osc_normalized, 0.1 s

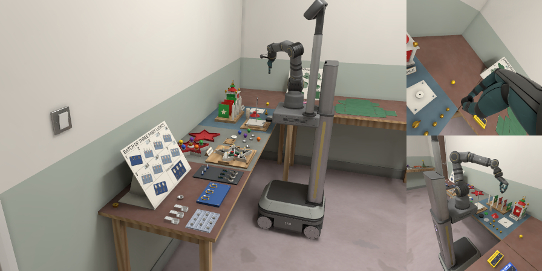R 286 -255 1131, 0 0 -100, 13 -99 0, 5, tips 13 26 104, 13 49 106, 5 38 53. Base. Camera -151 2405 1640, 32 -87 -37, -94 -35 -1

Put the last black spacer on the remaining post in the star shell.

[0.000, 0.000, 0.000, 0.000, 0.000, 0.000, 1.00, 0.000, 0.000, 0.000, 0.000, 0.000, 0.000, 0.000, 0.000, 0.000, -0.044, 0.187, 0.000]
